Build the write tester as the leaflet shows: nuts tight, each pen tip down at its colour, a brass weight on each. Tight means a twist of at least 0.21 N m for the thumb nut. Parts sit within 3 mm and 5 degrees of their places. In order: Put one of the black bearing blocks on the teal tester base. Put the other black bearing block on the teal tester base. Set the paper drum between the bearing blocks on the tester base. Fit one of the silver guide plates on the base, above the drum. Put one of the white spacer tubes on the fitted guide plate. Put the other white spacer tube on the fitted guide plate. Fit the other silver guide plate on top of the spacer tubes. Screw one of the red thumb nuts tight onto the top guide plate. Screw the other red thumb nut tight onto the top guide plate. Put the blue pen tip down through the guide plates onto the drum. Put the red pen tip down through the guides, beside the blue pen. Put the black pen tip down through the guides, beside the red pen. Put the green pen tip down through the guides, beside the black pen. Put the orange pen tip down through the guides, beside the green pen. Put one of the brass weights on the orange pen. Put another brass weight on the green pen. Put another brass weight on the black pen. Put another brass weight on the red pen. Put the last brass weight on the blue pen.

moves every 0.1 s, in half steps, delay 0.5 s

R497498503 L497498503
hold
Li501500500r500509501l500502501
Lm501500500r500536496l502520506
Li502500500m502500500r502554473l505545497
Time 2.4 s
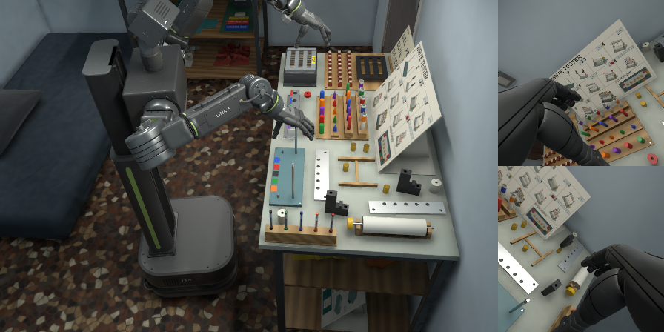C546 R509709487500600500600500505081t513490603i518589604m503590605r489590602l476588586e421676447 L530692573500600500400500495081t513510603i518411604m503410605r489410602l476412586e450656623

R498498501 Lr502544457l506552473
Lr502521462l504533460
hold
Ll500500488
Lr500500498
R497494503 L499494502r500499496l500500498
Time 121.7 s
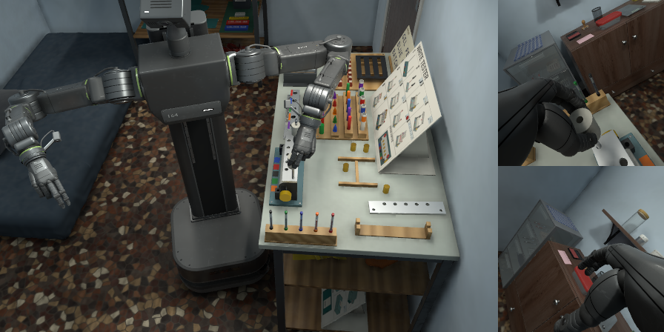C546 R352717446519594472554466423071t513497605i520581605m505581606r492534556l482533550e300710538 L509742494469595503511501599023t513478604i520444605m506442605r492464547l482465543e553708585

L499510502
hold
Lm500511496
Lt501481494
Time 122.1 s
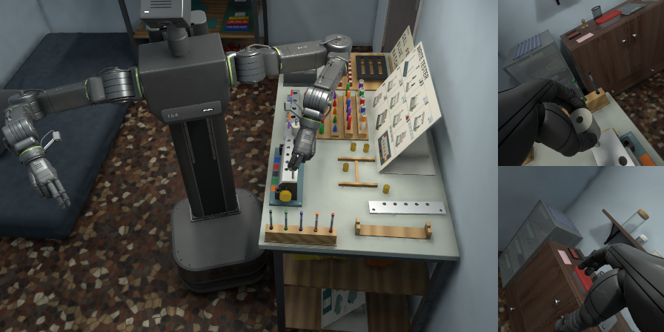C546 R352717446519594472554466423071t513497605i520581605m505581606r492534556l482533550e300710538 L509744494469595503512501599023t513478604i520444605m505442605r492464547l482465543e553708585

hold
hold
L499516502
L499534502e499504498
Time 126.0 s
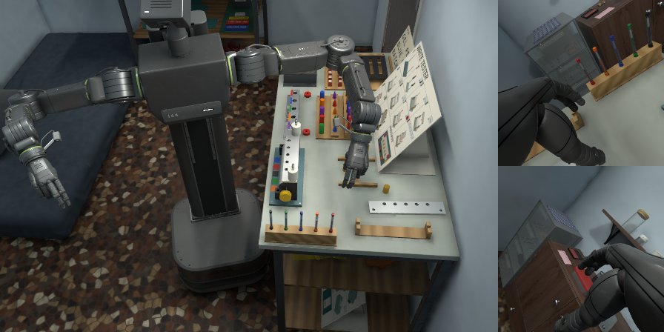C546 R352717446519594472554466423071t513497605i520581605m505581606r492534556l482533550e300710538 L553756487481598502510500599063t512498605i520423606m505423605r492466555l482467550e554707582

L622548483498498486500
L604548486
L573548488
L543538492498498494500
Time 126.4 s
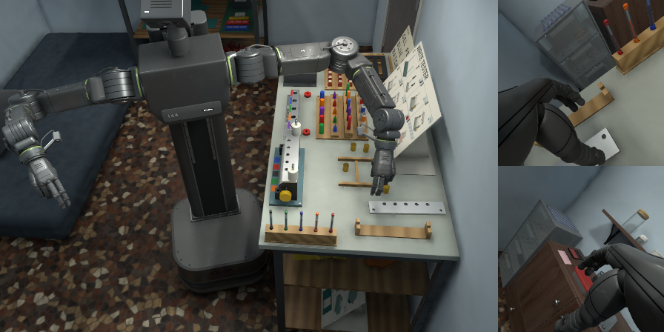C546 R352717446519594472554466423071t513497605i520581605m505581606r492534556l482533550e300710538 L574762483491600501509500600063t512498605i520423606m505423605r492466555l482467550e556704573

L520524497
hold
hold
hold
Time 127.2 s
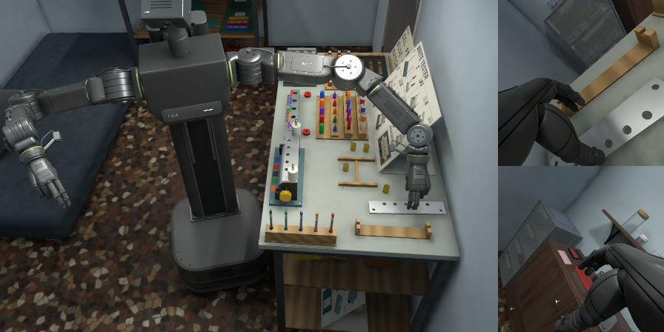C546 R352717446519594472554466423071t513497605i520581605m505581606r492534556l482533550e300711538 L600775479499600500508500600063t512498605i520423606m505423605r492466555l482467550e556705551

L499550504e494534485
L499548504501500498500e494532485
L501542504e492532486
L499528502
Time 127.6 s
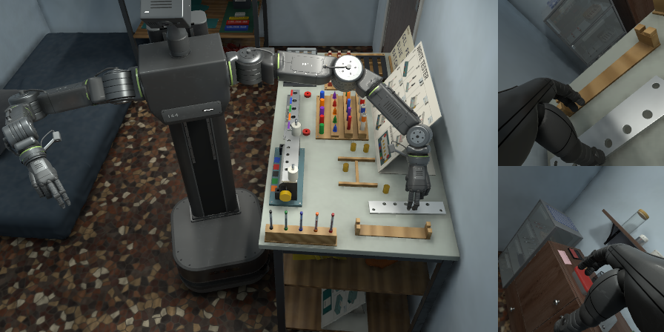C546 R352717446519594472554466423071t513497605i520581605m505581606r492534556l482533550e300710538 L600776479500600500508500600063t512498605i520423606m505423605r492466555l482467550e555706550

hold
hold
hold
hold
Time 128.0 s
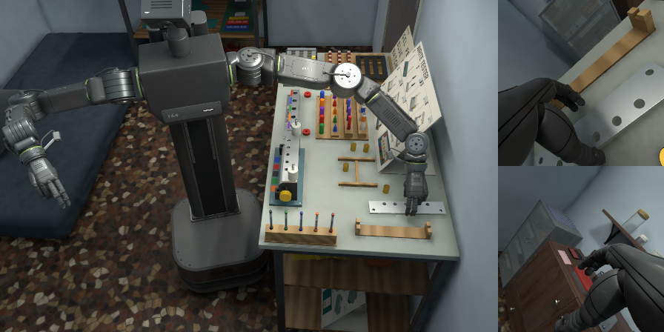C546 R352717446519594472554466423071t513497605i520581605m505581606r492534556l482533550e300711538 L600785479500600500508500600063t512498605i520423606m505423605r492466555l482467550e555711548

hold
hold
hold
hold
L500500500t501497500i500502500m500503500
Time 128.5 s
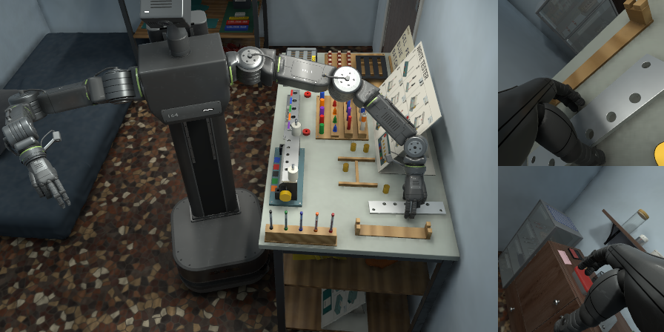C546 R352717446519594472554466423071t513497605i520581605m505581606r492534556l482533550e300710538 L600787480501600500508500600063t512498605i520423606m505423605r492466555l482467550e554713547

Lt501492500i500507500m500508500
Lt500488500i500511500m500512500
L499500502t500489500i500511500m500512500
Lt500499500i500499500m500501500
Lt501494499i500500499m500501499r500500499l500500499
Lt501486498i499503499m500504498r500500497l500500498
Lt501483498i499507500m500507499
Li499507500m500508499l501500498
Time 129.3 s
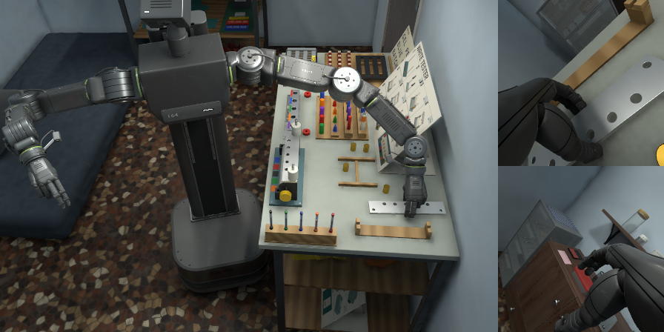C546 R352717446519594472554466423071t513497605i520581605m505581606r492534556l482533550e300710538 L600787479501600500508500600047t513490605i520430606m505431605r492466555l482467550e554714547

Lt501483497i499511499m500512498r500500498l501500498
Lt501483497r500500498
Lr500500498l500500498
L499502502t501482497r500500498l500500498
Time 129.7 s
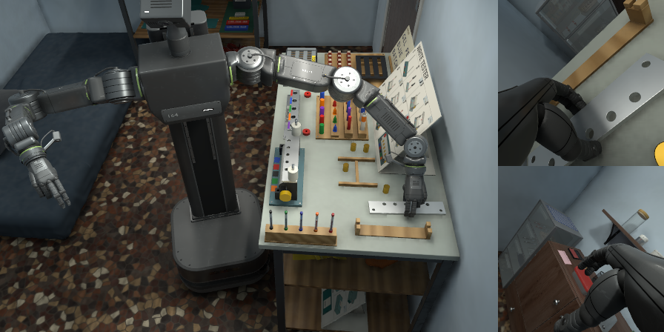C546 R352717446519594472554466423071t513497605i520581605m505581606r492534556l482533550e300710538 L600787480501600500508500600045t513488604i520430605m505431605r492466553l482467548e554714547

hold
Li500509499r500500498l500499498
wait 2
L498472501t501473493i499514498m500515496r499499499l500499499
L496444499501498502500t502468491i499517498m500517496
L486414496498496501500t502467490i499517497m499518495
L471398493498494501500t503467490r500499499
L453396488500492500500i498517497
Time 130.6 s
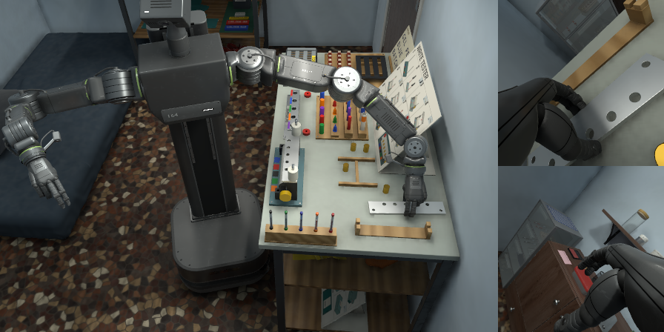C546 R352717446519594472554466423071t513497605i520581605m505581606r492534556l482533550e300710538 L600787479501600500508500600044t513488604i520432605m505432605r492466548l482466544e554714547

L436398480500492500500
L417406471500490500500
L403410465498488501500
L390418462498486501500
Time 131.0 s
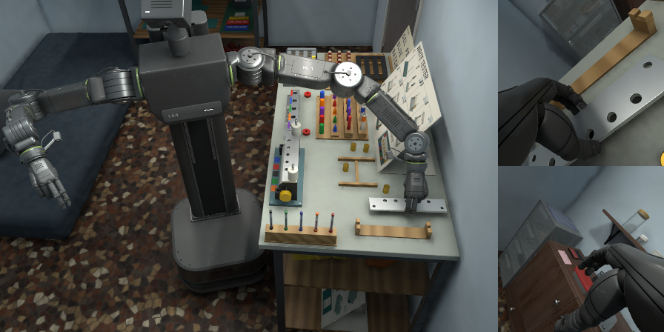C546 R352717446519594472554466423071t513497605i520581605m505581606r492534556l482533550e300710538 L600781479500600500507500600043t512488605i520432605m506432605r491465548l482465543e555710551

L380426459498484501500
L374434456500482500500
L369442455501480502500
L367448454499478502500
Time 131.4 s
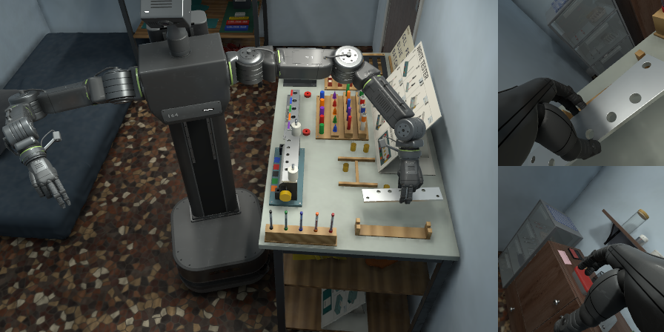C546 R352717446519594472554466423071t513497605i520581605m505581606r492534556l482533550e300710538 L590765476500600501502499600043t512488605i520432605m505432605r492465547l482465543e556703561

L365454455499476502500
L364456453498476501500
L364460453498476501500
L364464453498478501500e488486414
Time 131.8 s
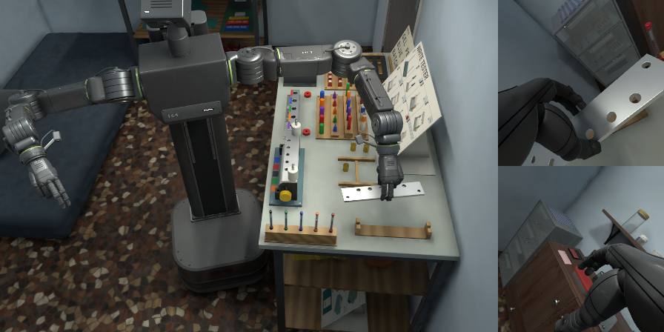C546 R352717446519594472554466423071t513497605i520581605m505581606r492534556l482533550e300710538 L572753469501600500494500600043t512488605i520432605m505432605r492465547l482465543e556701565

L362466453499478502500e483476403
L362466453501480502500
L362466453501482502500
L362468453500486500500e458460385
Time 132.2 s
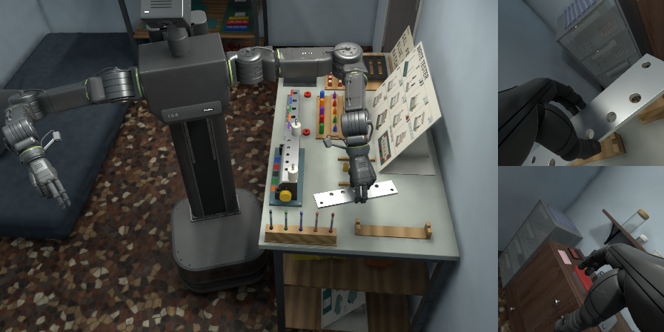C546 R352717446519594472554466423071t513497605i520581605m505581606r492534556l482533550e300710538 L550745462500600500481500598043t513488605i520432605m505432605r492465547l482465543e556700559

L362472451498488501500e445444385
L362474453498490501500e432422388
L367480456498490501500e419414394
L388488465500492500500e422424414
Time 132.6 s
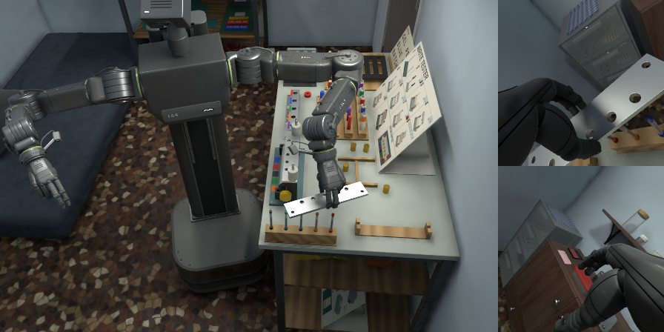C546 R352717446519594472554466423071t513497605i520581605m505581606r492534556l482533550e300710538 L527740453500600500469500595043t513488605i520432605m505432605r492465547l482465543e554698544

L416500474500494500500e432444434
L452504484e456468460
L478502494
hold
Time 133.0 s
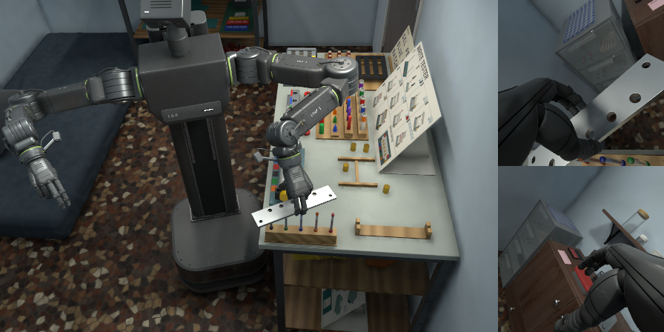C546 R352717446519594472554466423071t513497605i520581605m505581606r492534556l482533550e300710538 L505736445499600500462500593043t513488605i520432605m505432605r492465547l482465543e546690525

hold
hold
hold
hold
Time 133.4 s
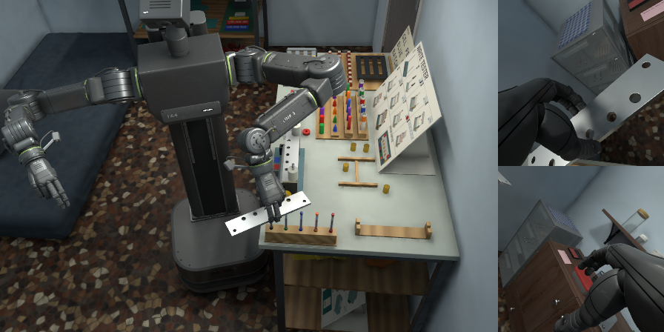C546 R351718446519594472554466423071t513497605i520581605m505581606r492534556l482533550e300710538 L489735440500600500458500591043t513488605i520432605m505432605r492465547l482465543e535679513

hold
L505498503
hold
hold
L503496503
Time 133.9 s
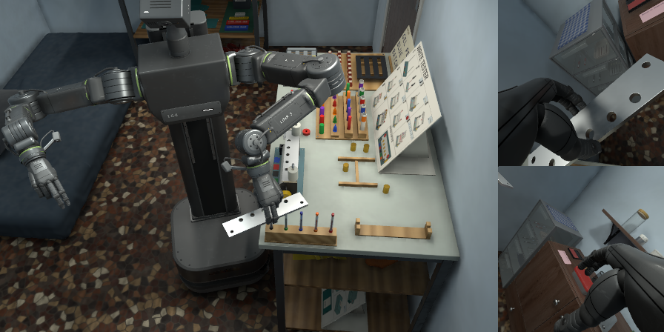C546 R352718446519594472554466423071t513497605i520581605m505581606r492534556l482533550e300710538 L488735439499600500458500591043t513488605i520432605m505432605r492465547l482465543e534678512

hold
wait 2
B500500502
B499498509
B499496518
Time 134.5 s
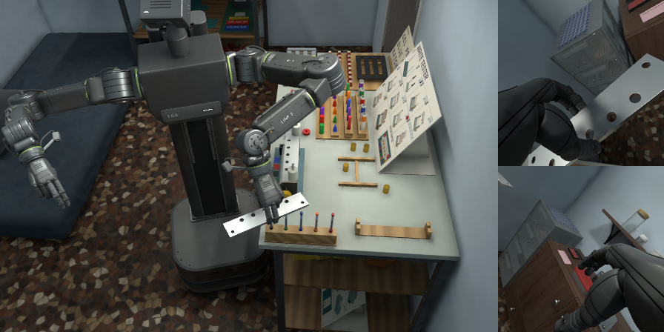C546 R352718446519594472554466423071t513497605i520581605m505581606r492534556l482533550e300710538 L488735439499600500458500591043t513488605i520432605m505432605r492465547l482465543e534679513

B499494528
B498492537
B497489546
B497488553
B497487560
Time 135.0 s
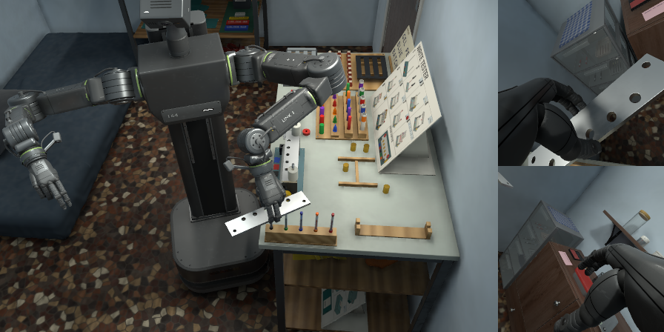C546 R353717445520594472555466424071t513497605i520581605m505581606r492534556l482533550e300710537 L490735441499600500457500590043t513488605i520432605m505432605r492465547l482465543e534679514

B497485566
B496484572
B496483576
B496483578
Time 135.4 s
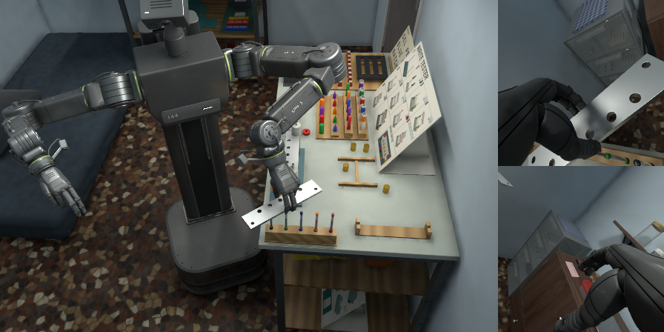C546 R365717437523594475564466431071t513497605i520581605m505581606r492534556l482533550e300710524 L501735450499600500446500584043t513488605i520432605m505432605r492465547l482465543e536679526

B496482580
B496482581
B496482580
B497482578
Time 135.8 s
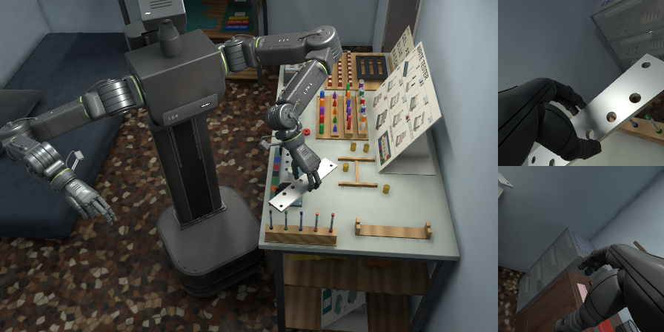C546 R387718428528594480577466445071t513497605i520581605m505581606r492534556l482533550e306710500 L518735468499600500430500571043t513488605i520432605m505432605r492465547l482465543e536679549

B497483575
B496484571
B496486566
B497487560
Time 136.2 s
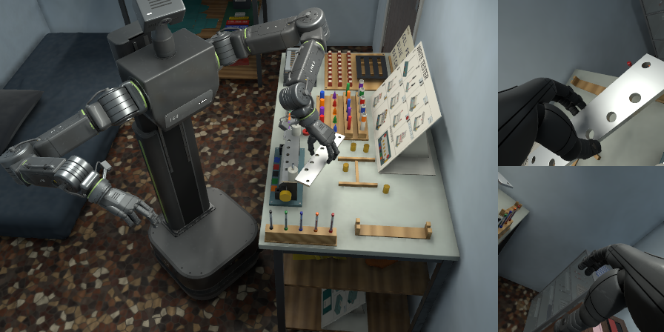C546 R415717423532594487588466466071t513497605i520581605m505581606r492534556l482533550e318710474 L532735494499600500415500552043t513488605i520432605m505432605r492465547l482465543e530679577

B498488552
B498490544
B498492536
Lt502466489m500518495r500499500 B498494527
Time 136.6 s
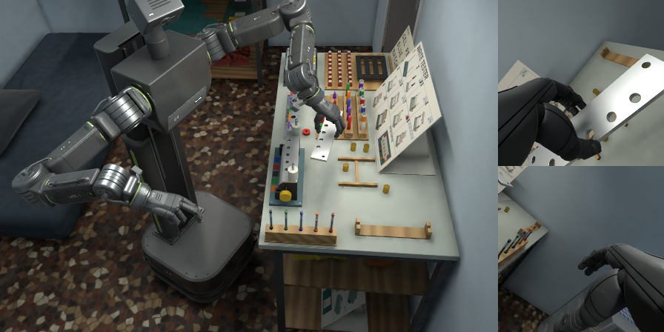C546 R440718424534594495593466486071t513497605i520581605m505581606r492534556l482533550e335710452 L539735519499600500405500532043t513488605i520432605m505432605r492465547l482465543e519679600

B499496518
B499499508
hold
hold
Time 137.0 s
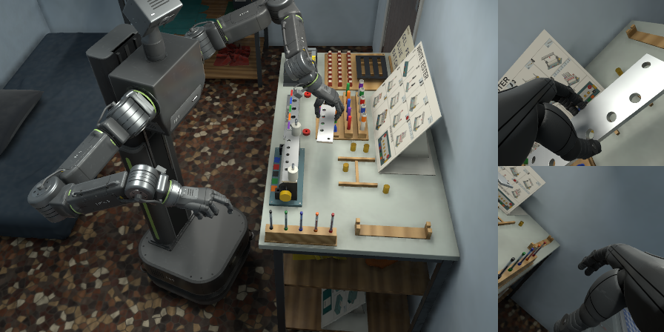C546 R457718428534594500594466500071t513497605i520581605m505581606r492534556l482533550e351710439 L540735537500600500402500518043t513488605i520432605m505432605r492465547l482465543e507679615

hold
hold
L482494486e499484482
L464488468e498466463
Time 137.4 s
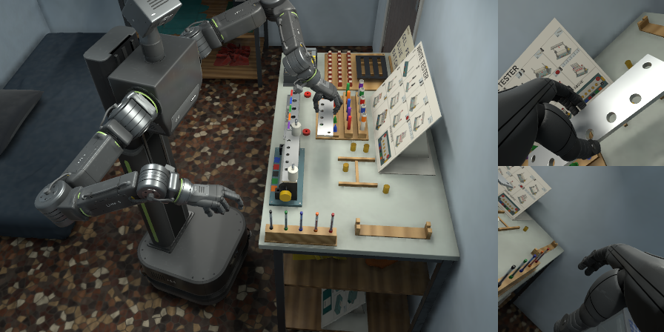C546 R462718430534594501594466504071t513497605i520581605m505581606r492534556l482533550e356710435 L540735543500600499401500513043t512488605i520432605m505432605r492464547l482465543e502679621

L443482445e492440434
L430478428e484424413
L419478419500498500500e476418399
L417482417e471428396
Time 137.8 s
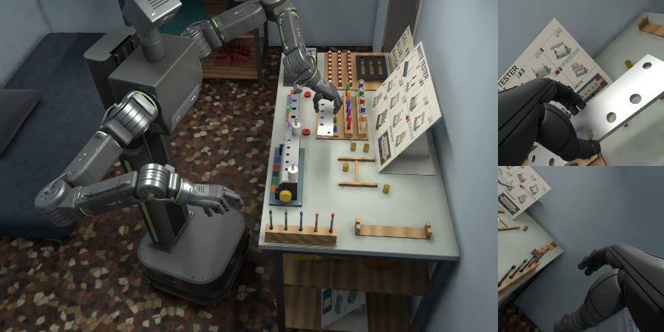C546 R462718430534594501594466504071t513497605i520581605m505581606r492534556l482533550e356710436 L540735543500600500401500513043t512488605i520432605m505432605r492464547l482465543e503679620

L423492426e478452405
L437506437500498500500e486478419
L457520458
L475528478
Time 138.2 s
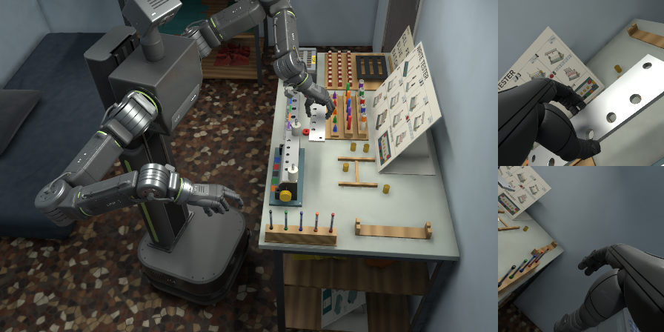C546 R462717430534594501594466504071t513497605i520581605m505581606r492534556l482533550e356710436 L531733533500600499401500513043t512488605i520432605m505432605r492464547l482465543e501671612

L488522493
L494512502
hold
L499500502t504467489
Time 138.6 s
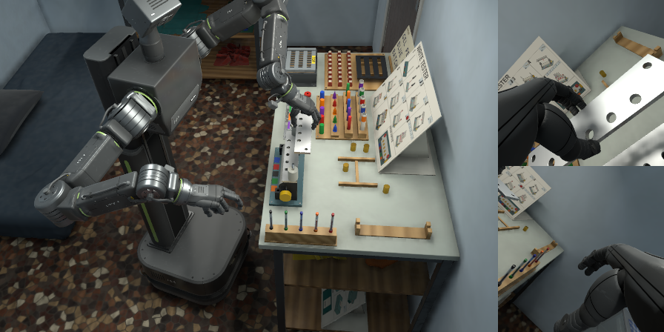C546 R462718430534594501594466504071t513497605i520581605m505581606r492534556l482533550e356710436 L519732521500600500401500512043t512488605i520432605m505432605r492464547l482465543e498661597

hold
hold
L483502505
L465506508502498499500e487484485
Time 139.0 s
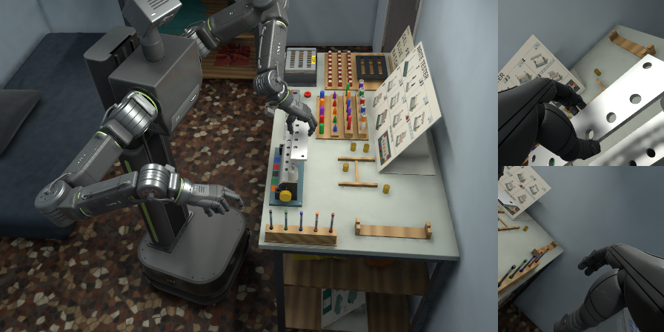C546 R462718430534594501594466504071t513497605i520581605m505581606r492534556l482533550e356710435 L517736519500600500401500512043t512488605i520432605m505432605r492464547l482465543e498663592

L457512508e481474476
L458516507e482476474
L470522504e492492479
L485524504e500504484
